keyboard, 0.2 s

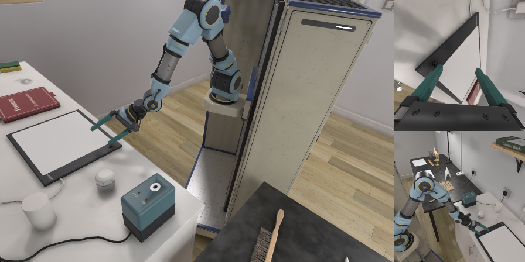R -318 600 722, -78 59 -20, -57 -81 -14, 80. Camera 671, 5 60 80, 100 -9 0

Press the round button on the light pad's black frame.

> f2 s1
